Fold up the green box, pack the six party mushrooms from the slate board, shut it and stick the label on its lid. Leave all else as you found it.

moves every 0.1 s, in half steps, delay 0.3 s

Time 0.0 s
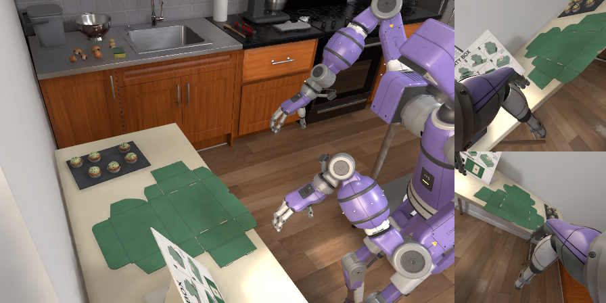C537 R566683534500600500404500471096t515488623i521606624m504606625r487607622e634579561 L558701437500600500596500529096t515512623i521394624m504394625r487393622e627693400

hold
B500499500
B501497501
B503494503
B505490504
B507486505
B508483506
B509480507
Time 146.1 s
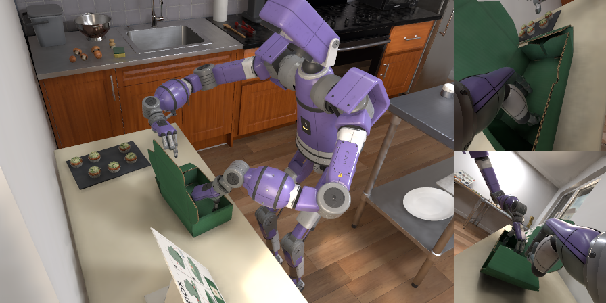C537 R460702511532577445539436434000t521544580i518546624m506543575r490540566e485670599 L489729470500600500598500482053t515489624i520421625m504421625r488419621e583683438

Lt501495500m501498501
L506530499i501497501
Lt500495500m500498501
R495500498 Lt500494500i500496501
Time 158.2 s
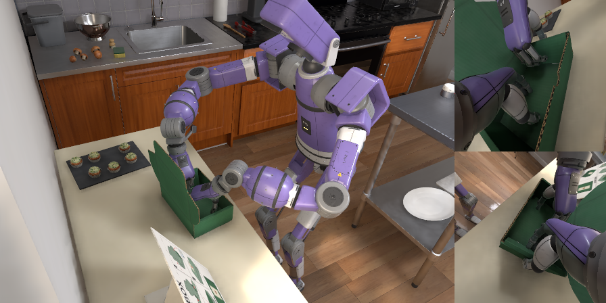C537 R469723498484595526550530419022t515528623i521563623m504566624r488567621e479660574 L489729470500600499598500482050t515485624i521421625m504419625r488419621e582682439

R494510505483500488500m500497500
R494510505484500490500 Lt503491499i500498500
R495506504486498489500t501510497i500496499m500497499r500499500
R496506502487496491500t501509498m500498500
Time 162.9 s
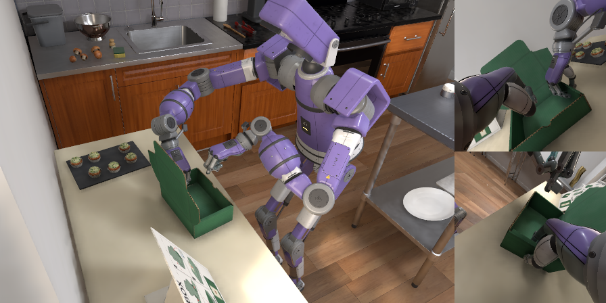C537 R468724500499600502554502416005t515537623i521556624m504557623r488562621e481665584 L495698486466593485584537539000t526453584i517447626m506456576r490460570e577692449

L443526571498500505500t499501498
L433532587498500505500t498501499e437516572
L440534579498500505500t499500499e447510565
L458544555e473510546
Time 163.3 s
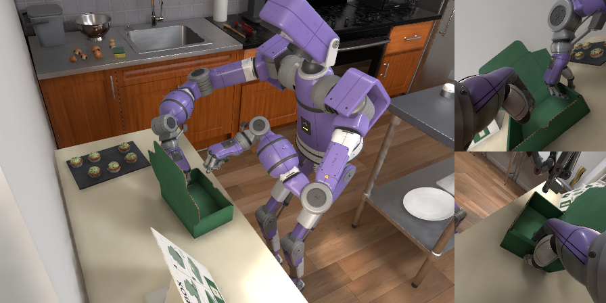C537 R468724500499600502554502416005t515536623i521556624m504557623r488562621e481665584 L491700491465592484584539539000t522455581i517452625m506456574r490460566e571694456

L477550531499502503500
L491544513
L497532504
L500522500
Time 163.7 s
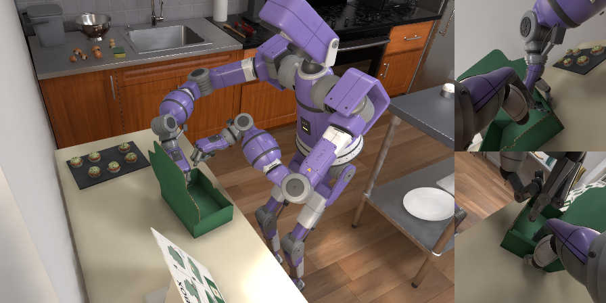C537 R468724500499600502554502416005t515536623i520556624m504557624r488562621e481665584 L480708505463591483583541538000t521456580i517452625m506456575r490460566e565696466

L501522497
L501526497
L500530496
L498532496
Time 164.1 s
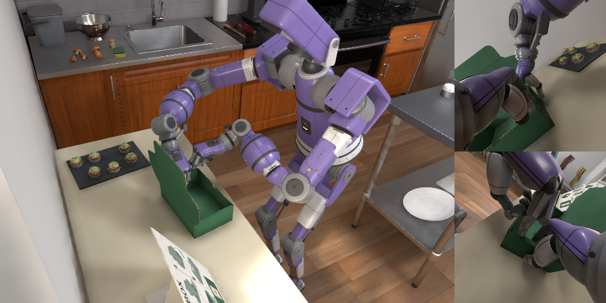C537 R468724500499600502554502416005t514536623i520556624m504557624r488562621e481665584 L479712506461590483582543537000t521456580i517451625m506456575r490460566e566698467

L498534496i500502499
Ri500493498m501494497 L499534494
L499534494
hold
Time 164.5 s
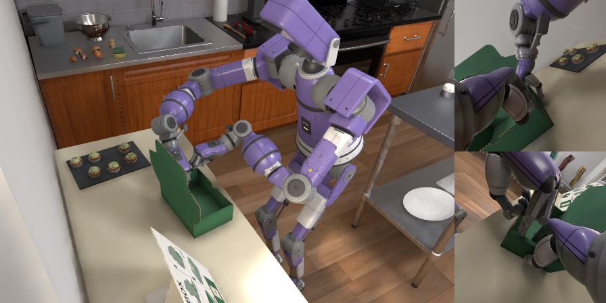C537 R468725500498600502554502416005t514536623i520556624m504557624r488562621e481665584 L479713506459590483582544537000t521456580i517451625m506456575r490460566e567698467

hold
Li501504499
hold
hold
Rt502514496i500492497m500493497r500499500 L497536495i501505498
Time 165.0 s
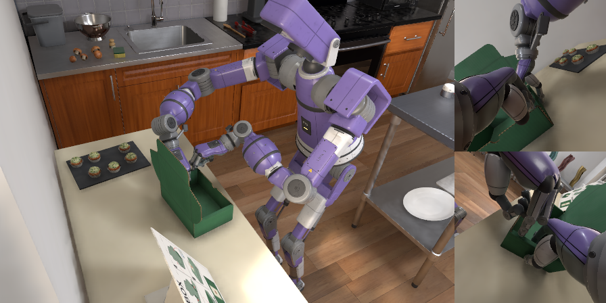C537 R468725500499600502554502416005t514536623i520556624m504557624r488562621e481665584 L479713506459590483581545537000t521456580i517450625m506456575r490460566e567698467

Rt503521492i500488495m500491496r500498500
Rt504522491i500487494m500491495 L499538494i501505498
Rt504523491i499486494m501490495r500498499 L499540494
Rr500498499 Li501508497
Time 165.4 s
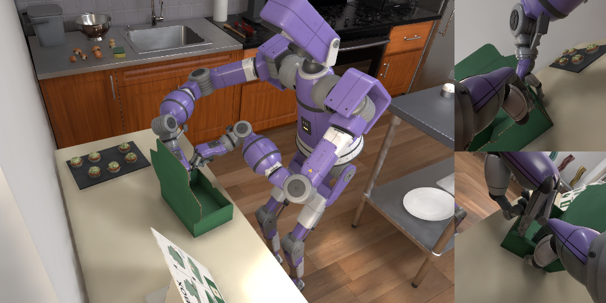C537 R468725500498600502554502416005t514536623i520556624m504556624r488561621e481665584 L479713506459589483581545537000t521456580i517451625m506456575r490460566e567698467

L499540494500498491500i501509497
hold
Li501507498
hold
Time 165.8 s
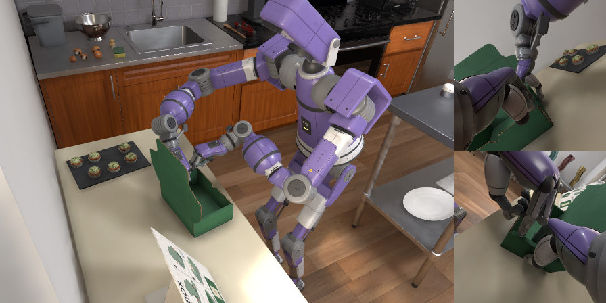C537 R468725500498600502554502416004t514537623i520555624m504556624r488559620e481665584 L479713506458589483581545537000t521456580i517451625m506456575r490460566e567699467

Li501505498
Rt503518493i500490496m500492496
Rt501506498i500496499m500497499
Rt500499500i500501500m500501500r500501500 L498538496i501504499
Rt500499500i500501500r500502500
Rt500499500i500502500m500502500r500503500
